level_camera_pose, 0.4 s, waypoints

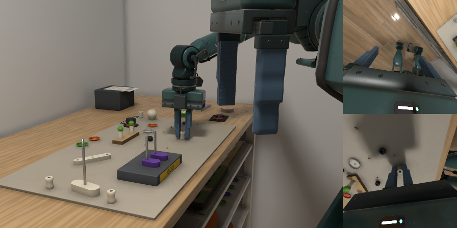R 33 289 975, -1 100 0, 96 1 -28, 15. L 73 80 367, 0 100 0, -14 0 99, 110. Base. Camera 1165, 0 24 97, 100 0 0
R508572494499600500596501472015 L518520342500600500486500599110 B500500500

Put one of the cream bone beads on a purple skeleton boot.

R507566490499600500596501472009
